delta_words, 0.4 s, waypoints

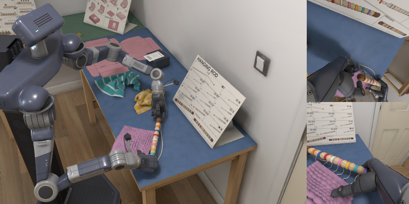R -37 1165 997, 8 81 58, 100 -4 -9, 31, tips 60 -13 115, 21 32 98, 5 34 75, -10 37 59, -15 24 69. L 5 1099 1221, -15 10 -98, -20 -98 -7, 21, tips 16 -22 106, 17 -72 108, 6 -43 74, -10 -40 66, -21 -39 59. Base. Camera 1953, -1 63 78, 100 2 0

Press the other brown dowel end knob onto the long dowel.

R right 0 tipaway 0 close 1t500500501i500499500m500500500r499504498l502500499 L left 2 away 2 tipaway 0 close 4t501495500i501505500m500500500r500500499l500500499 B500500500
